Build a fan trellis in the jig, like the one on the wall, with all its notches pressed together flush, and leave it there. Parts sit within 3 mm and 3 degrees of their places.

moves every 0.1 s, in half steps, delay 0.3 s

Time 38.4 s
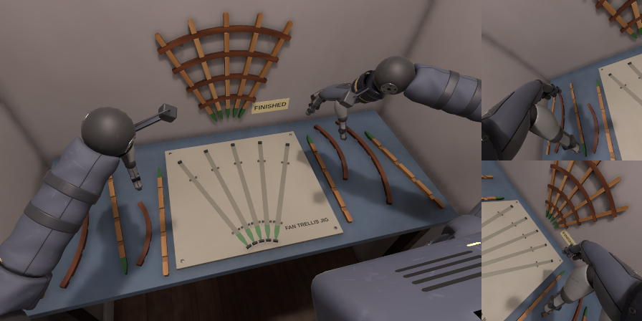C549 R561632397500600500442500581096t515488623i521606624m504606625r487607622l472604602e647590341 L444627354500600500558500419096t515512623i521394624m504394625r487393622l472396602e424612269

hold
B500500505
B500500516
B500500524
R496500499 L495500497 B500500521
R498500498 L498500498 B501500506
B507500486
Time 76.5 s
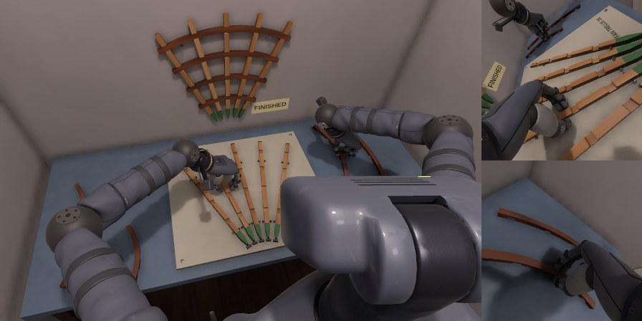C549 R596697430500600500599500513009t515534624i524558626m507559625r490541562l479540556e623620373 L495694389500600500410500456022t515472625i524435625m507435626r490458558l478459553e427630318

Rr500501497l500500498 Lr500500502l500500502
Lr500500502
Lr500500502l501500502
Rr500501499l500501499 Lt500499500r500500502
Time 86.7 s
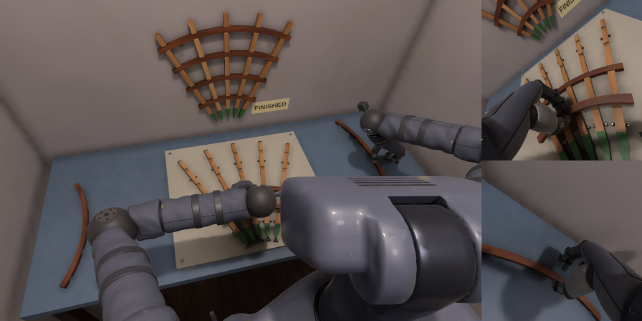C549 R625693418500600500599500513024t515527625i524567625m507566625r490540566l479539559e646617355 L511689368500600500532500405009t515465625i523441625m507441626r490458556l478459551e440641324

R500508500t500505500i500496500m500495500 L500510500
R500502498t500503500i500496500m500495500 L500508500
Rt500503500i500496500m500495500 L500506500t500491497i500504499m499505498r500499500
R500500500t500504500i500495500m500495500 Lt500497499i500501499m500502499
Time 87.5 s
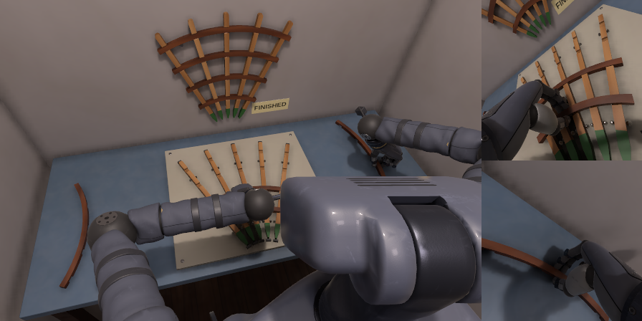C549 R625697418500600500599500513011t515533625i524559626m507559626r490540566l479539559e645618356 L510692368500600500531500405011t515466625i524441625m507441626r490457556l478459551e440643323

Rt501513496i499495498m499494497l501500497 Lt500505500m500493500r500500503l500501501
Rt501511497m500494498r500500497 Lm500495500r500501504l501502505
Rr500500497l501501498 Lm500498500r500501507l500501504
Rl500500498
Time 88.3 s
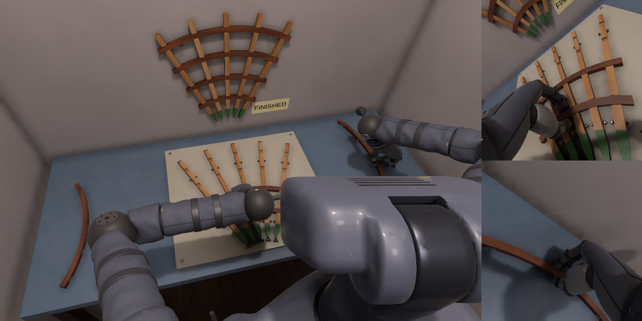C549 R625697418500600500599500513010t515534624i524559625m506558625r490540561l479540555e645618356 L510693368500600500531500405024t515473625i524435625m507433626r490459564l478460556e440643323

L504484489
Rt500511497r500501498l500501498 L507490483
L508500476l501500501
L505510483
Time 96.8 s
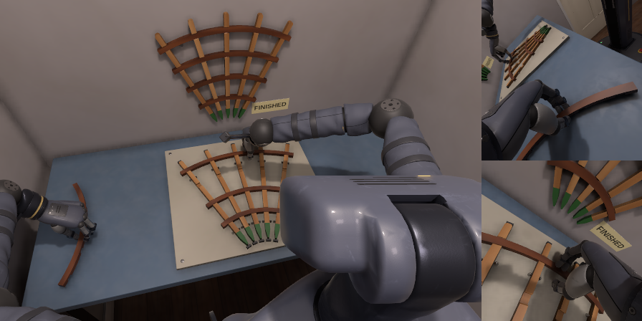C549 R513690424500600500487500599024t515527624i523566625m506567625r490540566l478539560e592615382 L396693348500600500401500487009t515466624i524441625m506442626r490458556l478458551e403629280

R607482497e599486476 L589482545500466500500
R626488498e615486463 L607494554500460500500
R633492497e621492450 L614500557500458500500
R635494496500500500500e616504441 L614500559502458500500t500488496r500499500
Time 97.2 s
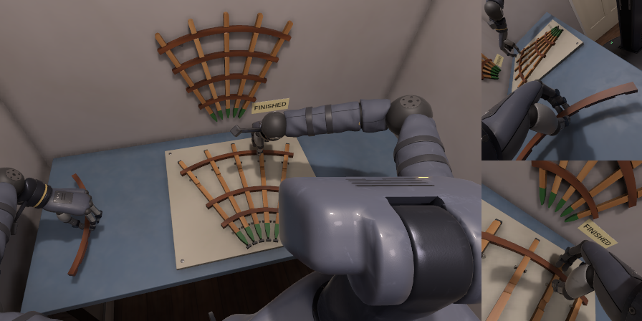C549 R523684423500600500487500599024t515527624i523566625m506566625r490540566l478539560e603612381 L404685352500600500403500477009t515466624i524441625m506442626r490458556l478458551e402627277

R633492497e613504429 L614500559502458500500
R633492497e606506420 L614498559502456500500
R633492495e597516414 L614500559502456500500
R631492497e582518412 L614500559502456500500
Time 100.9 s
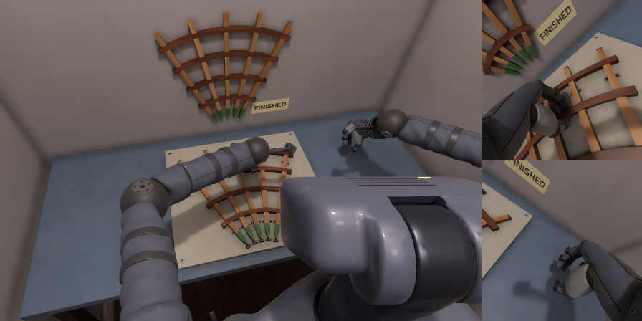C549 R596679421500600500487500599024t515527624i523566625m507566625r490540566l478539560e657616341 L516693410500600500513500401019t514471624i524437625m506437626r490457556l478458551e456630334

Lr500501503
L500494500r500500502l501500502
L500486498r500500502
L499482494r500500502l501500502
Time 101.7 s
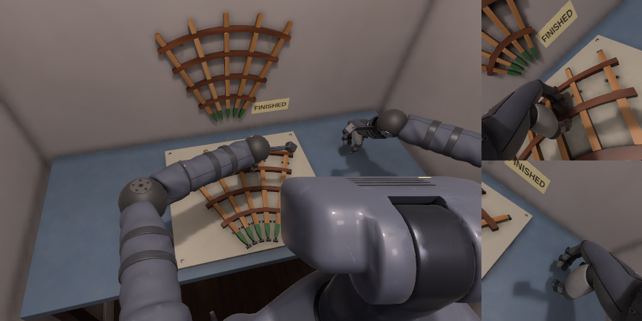C549 R596679421500600500487500599024t515527624i523566625m507566625r490540566l478539560e657616341 L516691409500600500513500401024t515473624i524434625m506433626r490460565l479461559e456629334

L501514494498500500500
L500514498
L500508500
L500506498
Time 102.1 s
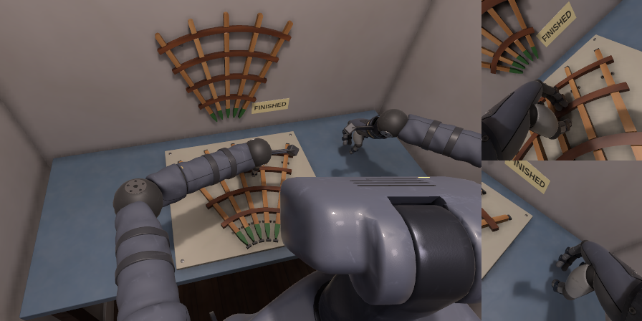C549 R596679421500600500487500599024t515527624i523566625m507566625r490540566l478539560e657616341 L516690405500600500513500401024t515473624i524434625m506433626r490460566l478461560e454629333

hold
hold
L500498500i499500501
L498488498e498484502
L493472497
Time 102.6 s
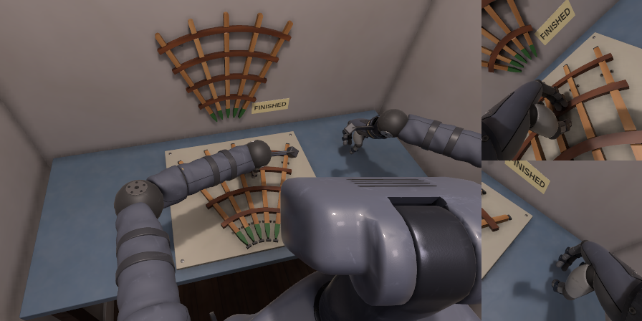C549 R596679421500600500487500599024t515527624i523566625m507566625r490540566l478539560e657616341 L516692405500600500513500401024t515473624i524434625m506434625r490460566l478461560e454630333

L484458491t500504500i500496500m500497500
L459448477t500512500i500488499m500488499
L435442463t500513500i500487499m500487499
L410438451m500491500e408460453
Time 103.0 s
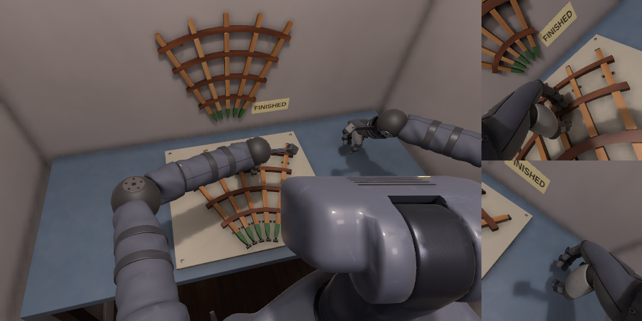C549 R596679421500600500487500599024t515527624i523566625m507566625r490540566l478539560e657616341 L515686404500600500513500401026t515474624i523433626m506432626r490460566l478461560e452626333

L397438443e402458440
L405444448e412468436
L425456456e433476443
L452474472
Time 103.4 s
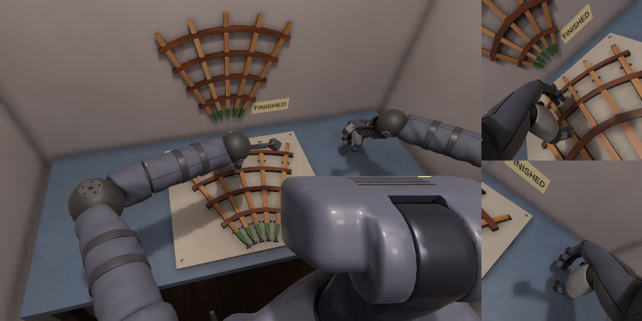C549 R596679421500600500487500599024t515527624i523566625m507566625r490540566l478539560e657616341 L496673394500600500513500401051t515486624i523420625m506420625r490460566l478461560e432618323

L478488488
L491494497
hold
hold
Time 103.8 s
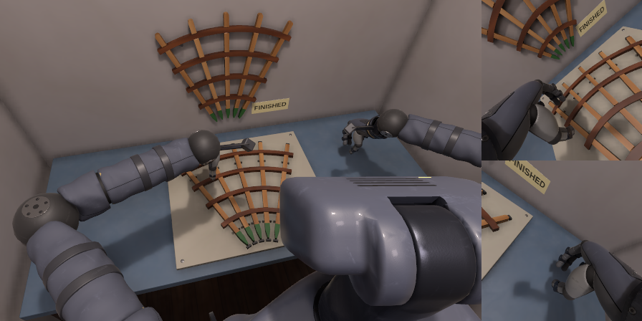C549 R596679421500600500487500599024t515527624i523566625m507566625r490540566l478539560e657616341 L485666387500600500513500401052t515486624i523420625m506420625r490460566l479461560e422615314

hold
hold
hold
hold
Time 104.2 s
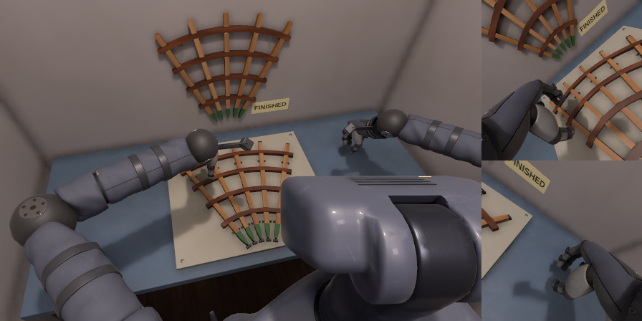C549 R596679421500600500487500599024t515527624i523566625m507566625r490540566l478539560e657616341 L484666387500600500513500401052t515486624i523420625m506420625r490460566l479461560e422614314

hold
hold
hold
hold
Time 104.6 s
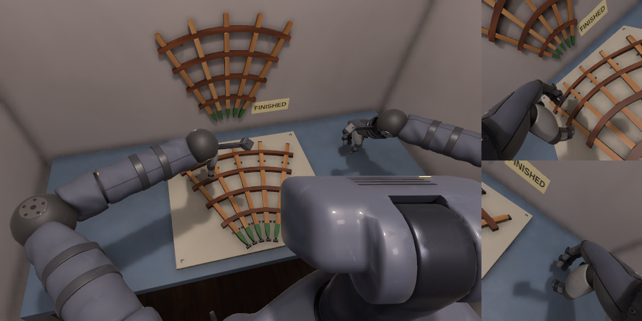C549 R596679421500600500487500599024t515527624i523566625m507566625r490540566l478539560e657616341 L484666388500600500513500401052t515486624i523420625m506420625r490460566l478461560e422614314

hold
hold
hold
hold
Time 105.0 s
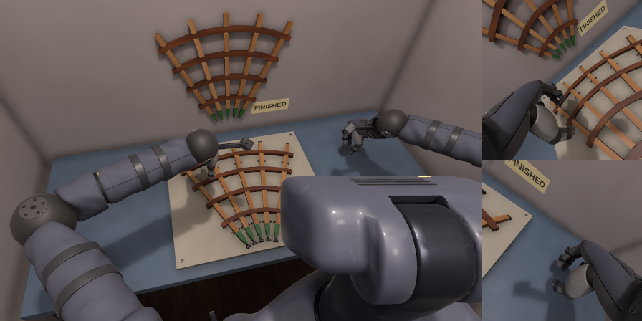C549 R596679421500600500487500599024t515527624i523566625m507566625r490540566l478539560e657616341 L484666388500600500513500401052t515486624i523420625m506420625r490460566l479461560e422614314

done
